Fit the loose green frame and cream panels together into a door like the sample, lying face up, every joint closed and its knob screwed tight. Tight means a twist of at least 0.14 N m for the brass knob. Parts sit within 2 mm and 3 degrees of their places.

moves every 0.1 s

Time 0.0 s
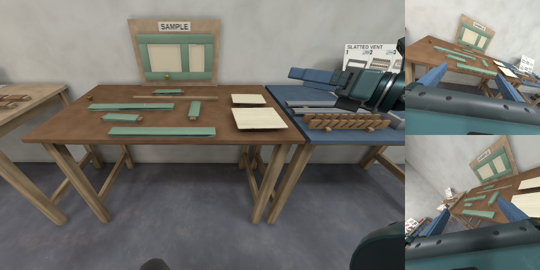C538 R556531344431506572569537562110e628572253 L399554304526507596596483476110e398602199 E486537

hold
E509505
E530516
E551527
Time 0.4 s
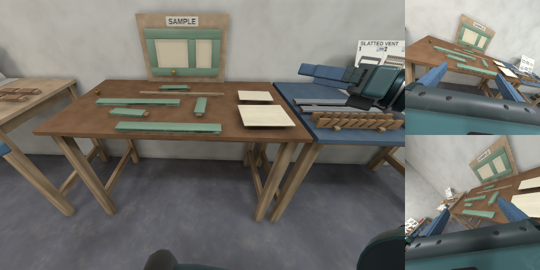C540 R564531341436506577573537558110e629571245 L404553310532507594594483470110e396601206 E489539

E558531
E544524
hold
hold
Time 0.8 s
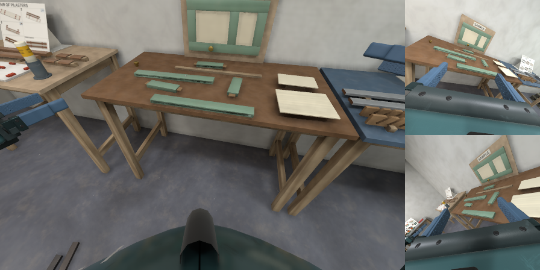C545 R583529329451506587582537544110e630569223 L420551328548507587587483453110e394599226 E500545

hold
hold
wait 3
R500496500e500496500 L500496500e500496500
R500489500e500489500 L500489500e500489500
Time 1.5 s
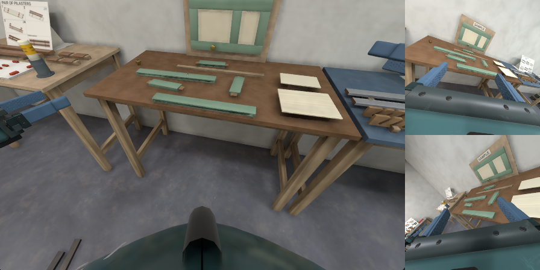C545 R583528328451506587582537543110e630569222 L421551328549507587587483453110e394600227 E500545

R500480500e500481501 L500480500e499481501
R500475500e501477502 L500475500e498477502
R500474500e501476502 L500474500e497476502
R500477500e501477500 L500477500e498478501
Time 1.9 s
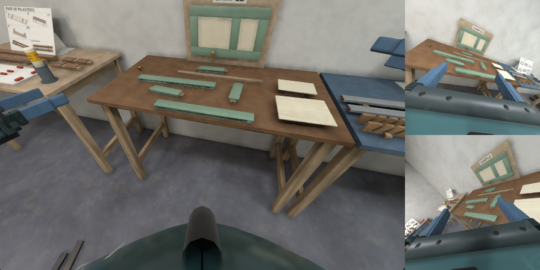C545 R583527328451506587582537543110e631569223 L421549328549507587587483453110e393599227 E500545

R500480500e500480500 L500480500e500480500
R500481500e500481500 L500480500e501480499
R500481500e499480499 L500481500e502480499
R500485500e498482497 L500485500e504482496
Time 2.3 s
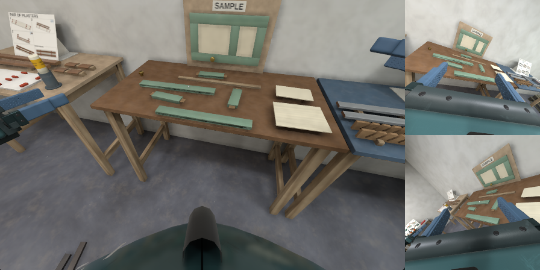C545 R583527328451506587582537543110e631569223 L421550328549507587587483453110e393600227 E500545

R500493500e498490497 L500493500e504490497
R500499500
hold
hold
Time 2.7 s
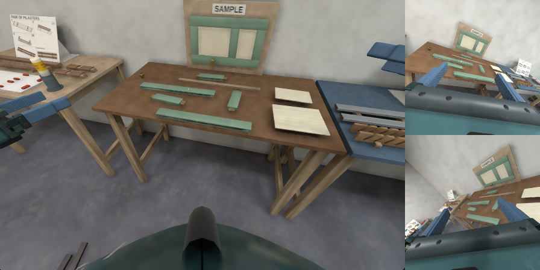C545 R583529328451506587582538543110e630569222 L421551328549507587587483453110e394599226 E500545

hold
hold
Re498508505
Re495516511
Re492521515
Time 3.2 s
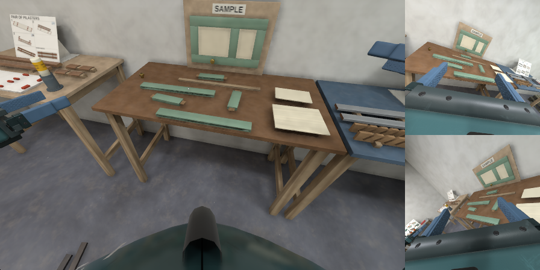C545 R583528328451506587582537543110e629572224 L421551328549507587587483453110e394599227 E500545

Re491522517
Re490522518
Re488522519
Re487521521
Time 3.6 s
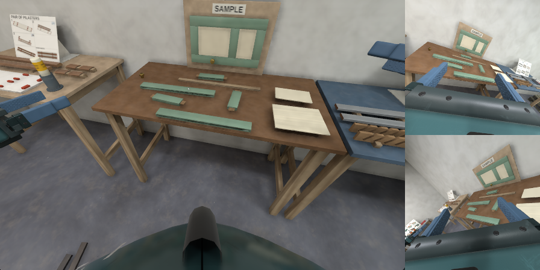C545 R583528328452506587582537543110e625581232 L421551328549507587587483453110e394599227 E500545

Re485521523
Re484521525
R499500500e483518525
Re489511516
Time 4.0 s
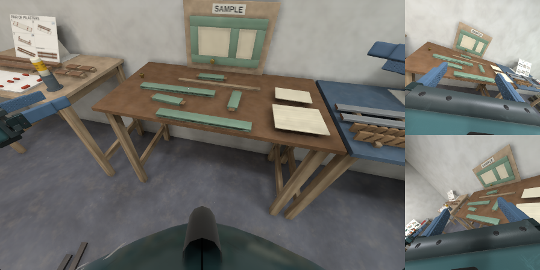C545 R583528328452506587582538543110e618590242 L421551328549507587587483453110e394599227 E500545

hold
hold
hold
B502502498
B505505494
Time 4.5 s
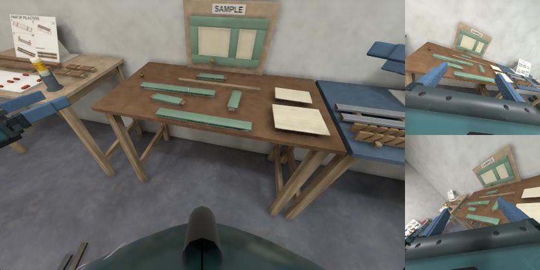C545 R583528328452506587582537543110e617591244 L421551328549507587587483453110e394599227 E500545

B509509490
B514513486
R500500500 B518517482
B521520478
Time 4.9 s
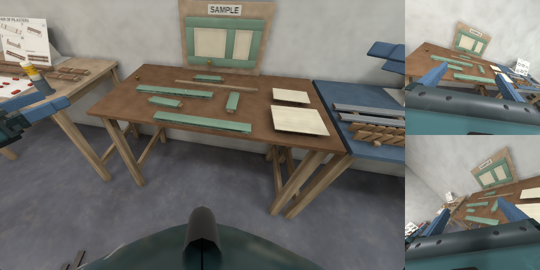C545 R583528328452506587582537543110e617591244 L421551328549507587587483453110e394599227 E500545

B524523475
B527526471
B530529469
B533531466
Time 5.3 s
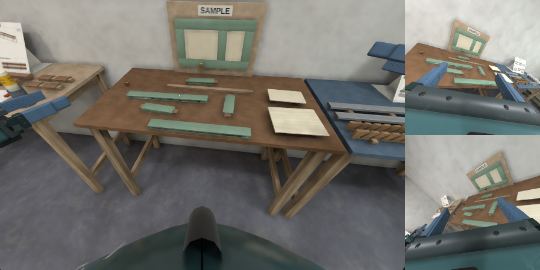C545 R583528328452506587582537543110e617591244 L421551328549507587587483453110e394599227 E500545

B535533463
B537534461
B538536460
B539537459
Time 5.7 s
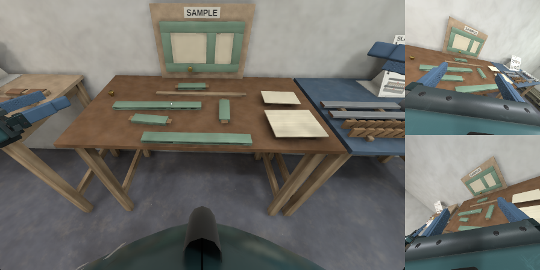C545 R583528328452506587582538543110e617591244 L421551328549507587587483453110e394599227 E500545

B540538458
B541538458
B541537458
B540537459
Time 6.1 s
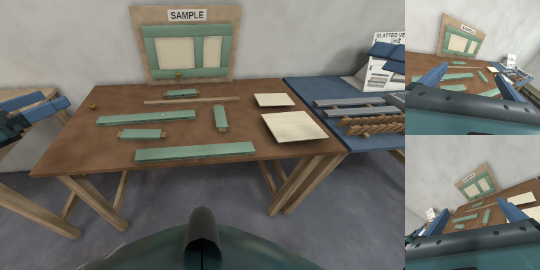C545 R583528328452506587582537543110e617591244 L421551328549507587587483453110e394599227 E500545

B539536460
B538535461
B536533462
B533531465
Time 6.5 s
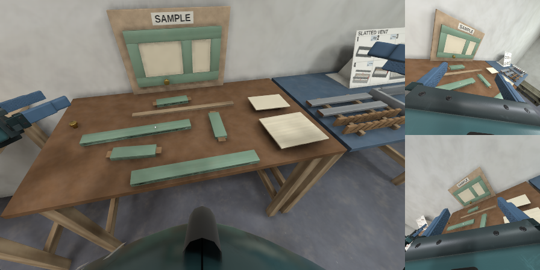C545 R583528328452506587582537543110e617591243 L421551328549507587586483453110e394599227 E500545

B530529468
B528527470
B525524474
B522521477
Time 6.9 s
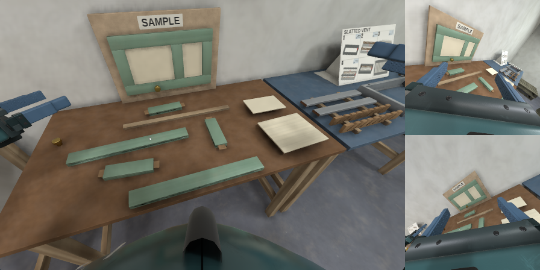C545 R583528328452506587582537543110e617591244 L421551328549507587586483453110e394599227 E500545

B518518481
B515514484
B511511488
B507507492
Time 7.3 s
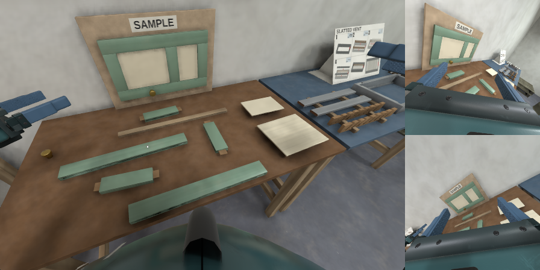C545 R583528328452506587582537543110e617591243 L421551328549507587586483453110e394599226 E500545

hold
hold
hold
hold
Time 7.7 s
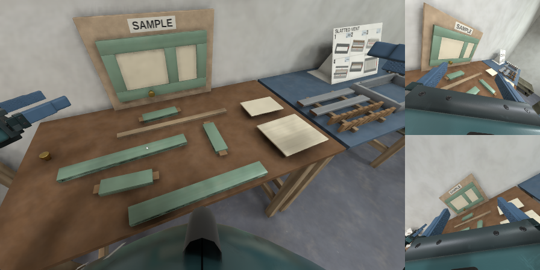C545 R583528328452506587582537543110e617591244 L421551328549507587587483453110e394599227 E500545

hold
R486515509496500497500 L506517512495500504493
R472531518492500494495 L511534524489500508486
R466537522491500492500 L513542529487500510500
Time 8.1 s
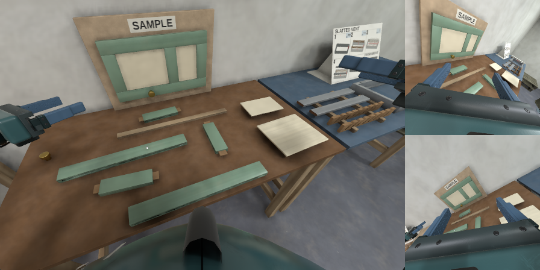C545 R576537333452515587584536540105e618590244 L424560334548519585588485454096e391597229 E500545

R467537521491500492497 L513541528487500510494
R467537521491499492500 L513541528487500510500
R467537521491499492500 L512541528487500511493
R468537521491500492500e495496528 L511540527487500511500e496492532
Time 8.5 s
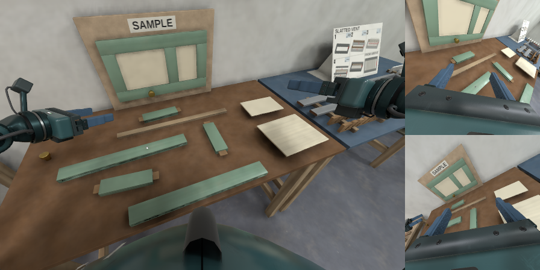C545 R562552342454532583588531537102e620585250 L430577346544542580589490456083e385591238 E500545

R468537521491500491495e488502532 L510538525487500511497
R467537521491500491500 L508532520487500511500
R467537521491500492500 L505524514487499511500
R467536520492500492500 L502514506488499511500
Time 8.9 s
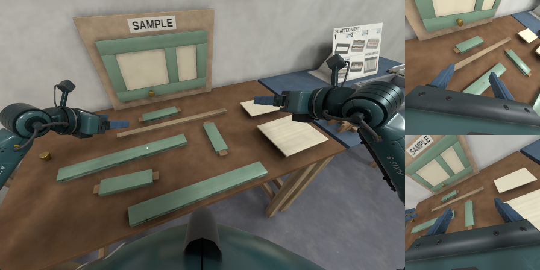C545 R548567352459547578591524533097e613587264 L433590354535562570590496458080e386588252 E500545

R467536520492499491495 L500506501488500511500
R467536520492499491500 L498502499492500507500
R468536521492500491500
R468535520492500491500
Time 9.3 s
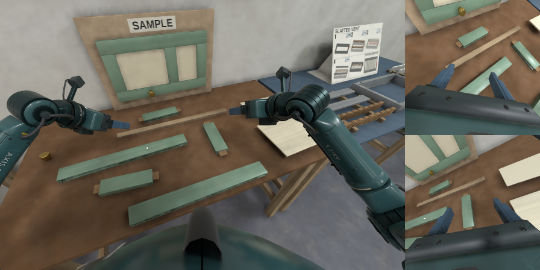C545 R534583361466561572594516531092e601590276 L432591354530571564591500458080e386585259 E500545

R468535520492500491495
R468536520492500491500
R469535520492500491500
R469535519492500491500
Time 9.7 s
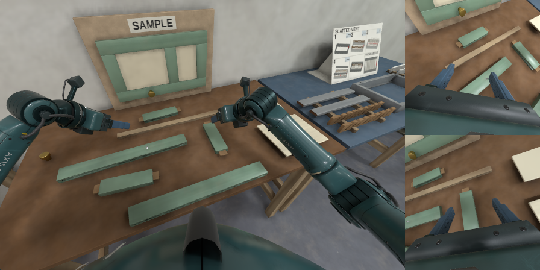C545 R520598370475573563595507530087e586590287 L432591354530571564591500458080e386585259 E500545

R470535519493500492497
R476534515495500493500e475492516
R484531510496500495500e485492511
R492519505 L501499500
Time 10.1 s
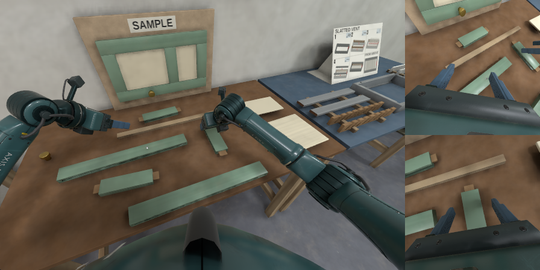C545 R511612375483580557596500529084e575587294 L432591354530571564591500458080e386585258 E500545

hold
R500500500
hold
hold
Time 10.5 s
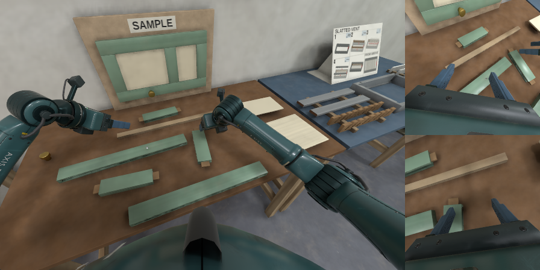C545 R511612376482580558596500529084e574587294 L433591354530571564591500458080e386585259 E500545

hold
R494502495501502500493e501498501
R488503491501503500486e501496503
R487504490501503500500e501495504
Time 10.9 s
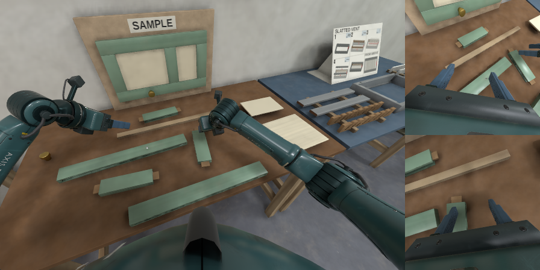C545 R507613373484579559596500527070e574586295 L433591354530571564591500458080e386585259 E500545

R490506491501503500493e501496503
R494508494501502500500e501498501
R497509497
hold
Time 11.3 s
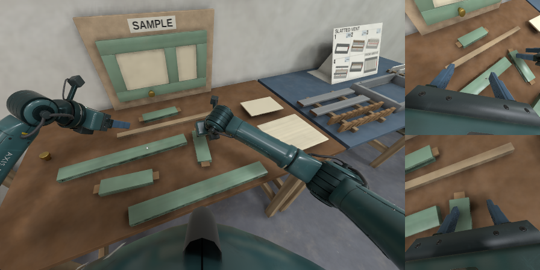C545 R505615371485578560597500524064e574585295 L433590354530571564591500458080e386585259 E500545

hold
hold
R500503500499500500475
hold
hold
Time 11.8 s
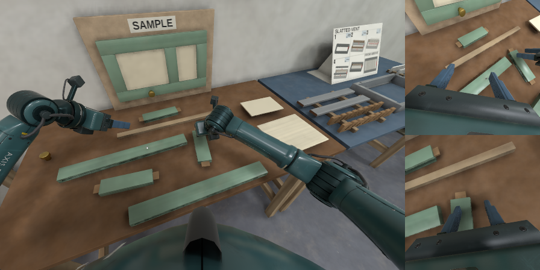C545 R505615371484578560597501525049e574586295 L433591354530571564591500458080e386585259 E500545

hold
R502503500
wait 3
R502503500500500499531
hold
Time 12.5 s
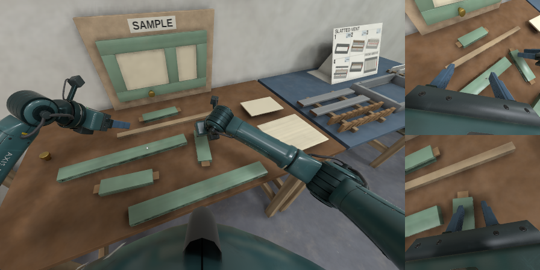C545 R505615371484578560597500525041e575586295 L433591354530571564591500458080e386585259 E500545

hold
hold
hold
hold
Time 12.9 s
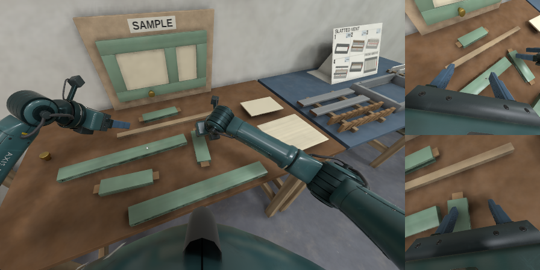C545 R505615371484578561597500524070e575586295 L433591354530571564591500458080e386585259 E500545

R499497499499500499514
R499486500
R499482501
R500489500
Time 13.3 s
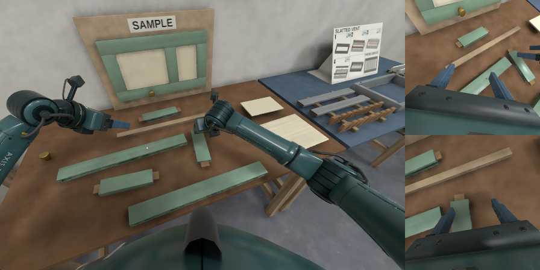C545 R505611371485579560597500524084e574584296 L433591354530571564591500458080e386585259 E500545

hold
hold
hold
hold
R493503494500502500494e498498502
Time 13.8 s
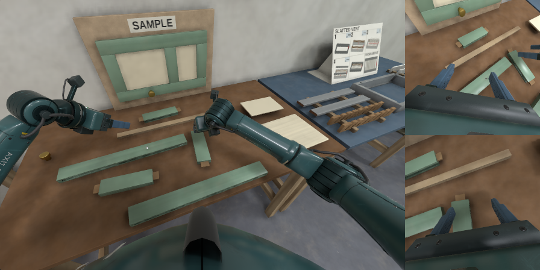C545 R505610371485579560597500524083e574584296 L433591354530571564591500458080e386585259 E500545

R485505488500503501488e496496504
R482506485500504501500e494495505
R484507487500504500492e494494505
R490509491e496496503
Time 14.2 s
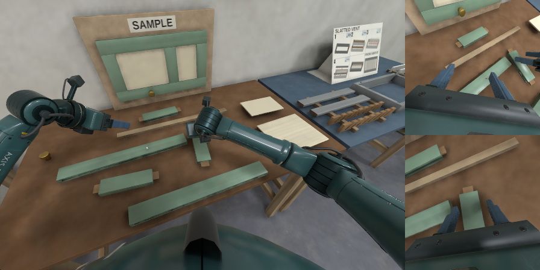C545 R498613365488578561598500519064e572581298 L433590354530571564591500458080e386585259 E500545

R495511496e499498501
R499508499e501499500
hold
hold
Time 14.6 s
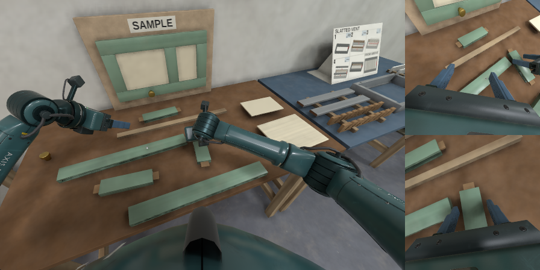C545 R497616365488579561598500519064e572581299 L433591354530571564591500458080e386585259 E500545

R500500500500500500475
hold
hold
hold
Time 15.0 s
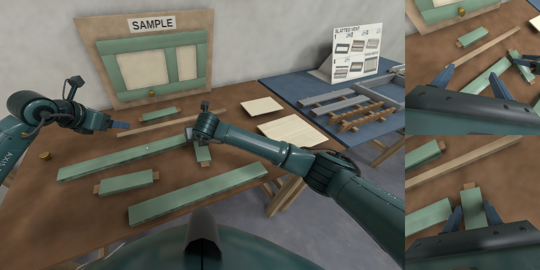C545 R497616365488579561598500519050e572581299 L433591354530571564591500458080e386585259 E500545

hold
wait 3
R501485500 L503498499500507500500
R503470500 L507495497500514500500
R514467499501499500500 L508494496500517500500
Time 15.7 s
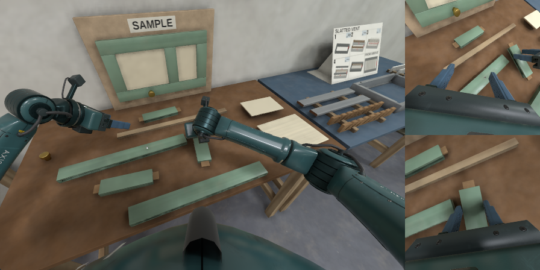C545 R498610364488578561598501519049e572579300 L434590353536571561586500449080e385584259 E500545

R526476496502497500500 L508494496499517500503
R539483495502496501500 L508494496499517501500
R548487494502496501500 L508494496500517501500
R551490493502495501500 L508495495500516500500
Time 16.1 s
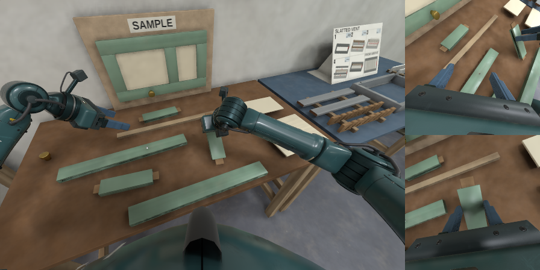C545 R513602362484576563597501524049e588576296 L437587351549572549571500429083e385581262 E500545

R552490493503495501500 L508494495499516500500
R552490493503495501500 L508494496499517500500
R549491493502496501500 L507495496500516500500
R531494496501497501500 L504497497500510501500
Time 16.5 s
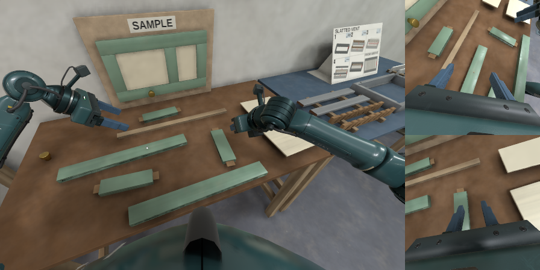C545 R535597359479573564595501531039e609572284 L441585349559572536551500414083e386580267 E500545

R511498498
hold
R500500500 L500500500500500500500
L503499497500505500500
